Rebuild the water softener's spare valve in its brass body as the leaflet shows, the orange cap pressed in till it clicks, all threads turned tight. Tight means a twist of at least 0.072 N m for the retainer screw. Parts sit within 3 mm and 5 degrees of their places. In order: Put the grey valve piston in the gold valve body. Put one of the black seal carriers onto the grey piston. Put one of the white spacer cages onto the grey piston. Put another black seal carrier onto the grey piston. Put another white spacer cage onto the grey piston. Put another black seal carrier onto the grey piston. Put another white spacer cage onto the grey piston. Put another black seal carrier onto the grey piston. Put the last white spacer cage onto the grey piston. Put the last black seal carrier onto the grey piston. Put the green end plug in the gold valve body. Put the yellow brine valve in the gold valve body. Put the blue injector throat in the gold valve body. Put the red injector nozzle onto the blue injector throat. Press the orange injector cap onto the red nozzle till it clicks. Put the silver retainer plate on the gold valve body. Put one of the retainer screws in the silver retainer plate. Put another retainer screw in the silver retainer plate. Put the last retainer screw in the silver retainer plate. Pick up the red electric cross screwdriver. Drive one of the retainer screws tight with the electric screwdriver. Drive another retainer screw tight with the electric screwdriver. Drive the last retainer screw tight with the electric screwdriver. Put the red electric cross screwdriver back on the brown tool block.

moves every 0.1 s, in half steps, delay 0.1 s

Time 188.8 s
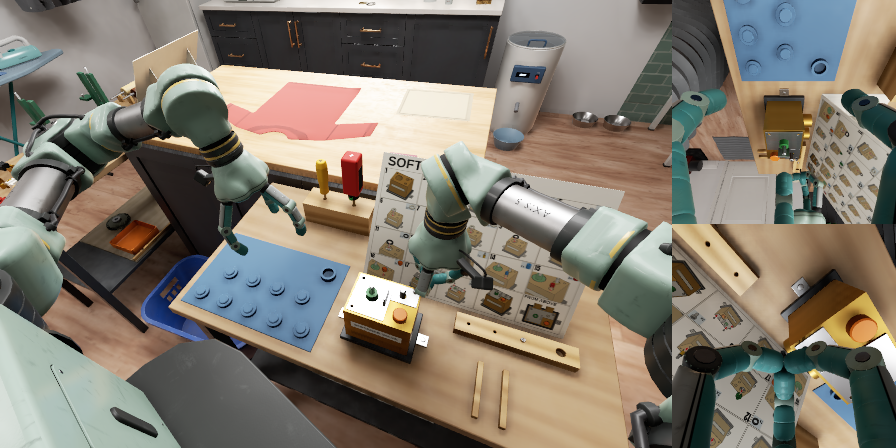C546 R532626332500600500400500507003t500491632i508505632m491505633e564558269 L462603349526596489489514598109t500563647i554469647m445469647e381567363

R443484513500510500500
R429488518500512500500
R408492525500512500500
R398496530500512500500
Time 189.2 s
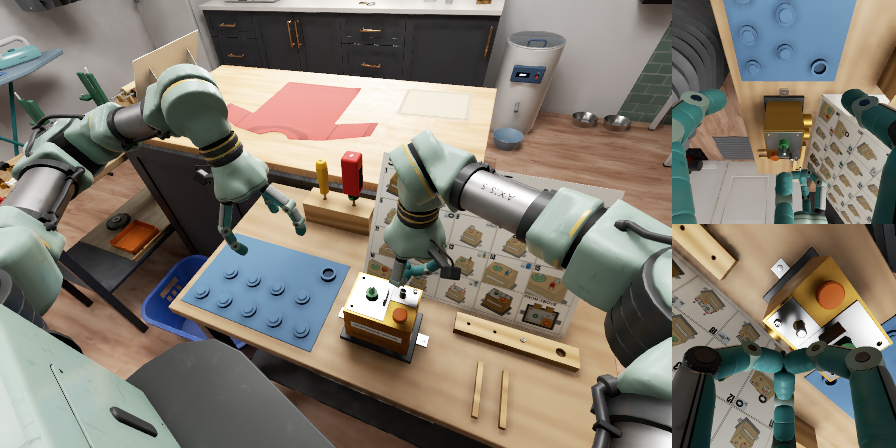C546 R522623334500600500401500512003t500491632i508505632m491505633e559557275 L462603349526596489489514598109t500563647i554469647m445469647e381567363

R404506527500510500500
R425516520502510500500
R453530511
R476536505i497498498m505498497
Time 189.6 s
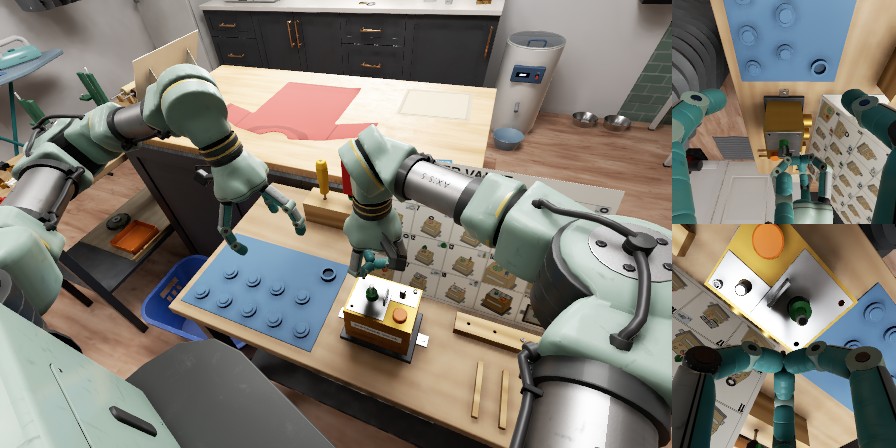C546 R506624340501600500402501519003t500491632i508505632m491505633e548558283 L462603349526596489489514598109t500563647i554469647m445469647e381567364

R492528500
hold
hold
hold
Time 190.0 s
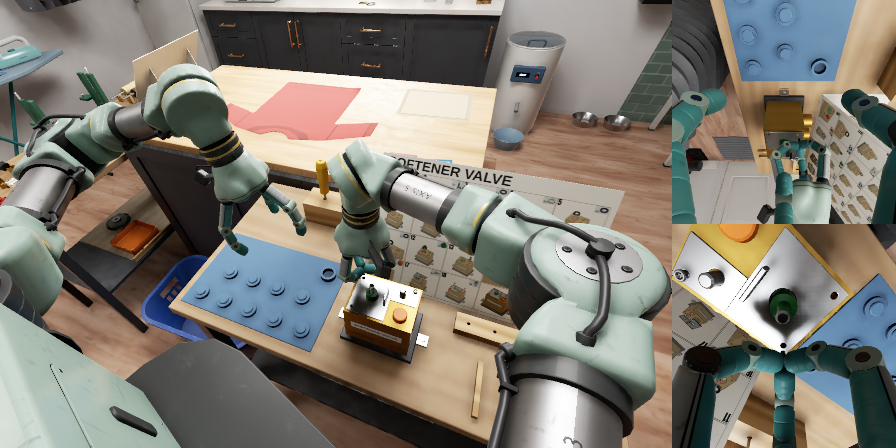C546 R503629341500600500402500520003t500491632i508505632m491506633e546562285 L462603349526596489489514598109t500563647i554469647m445469647e381567364

R498504496
R498510496
R500514496
R500512496
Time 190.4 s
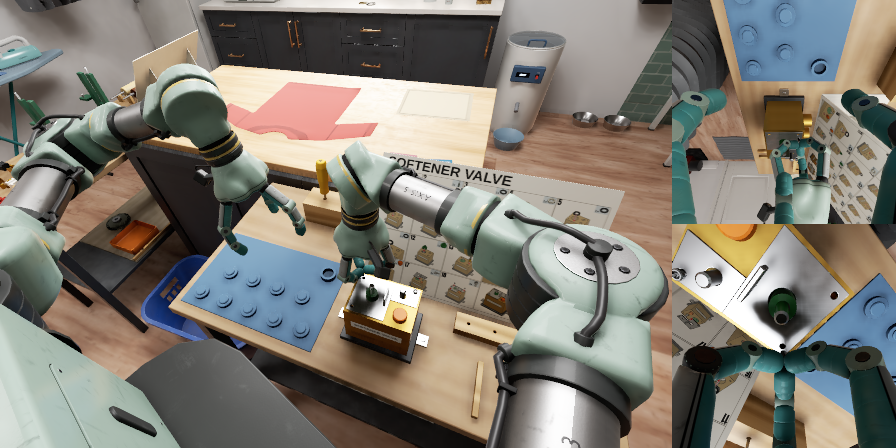C546 R502630341500600500402500520003t500491632i508505632m491506633e546563285 L462603349526596489489514598109t500563647i554469647m445469647e381567364

R500510496
R500508496
R500506496
hold
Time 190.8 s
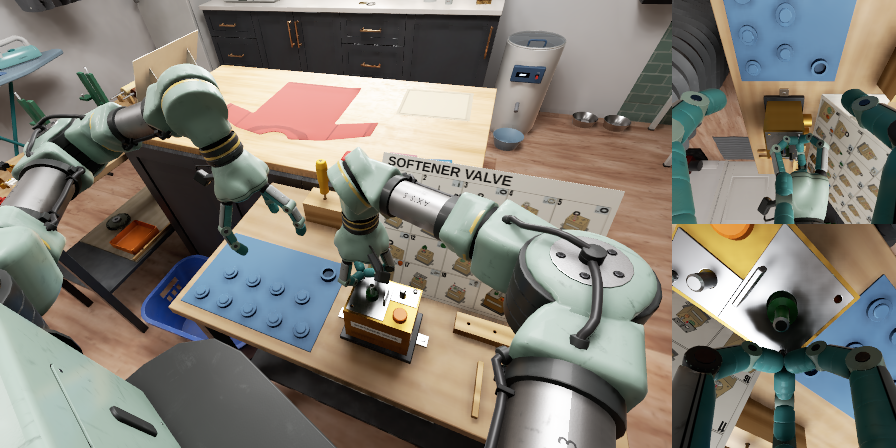C546 R503632340500600500402500520003t500491632i508505632m491506633e546564285 L462603349526596489489514598109t500563647i554469647m445469647e381567364

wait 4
R500496496
R502496496
hold
hold
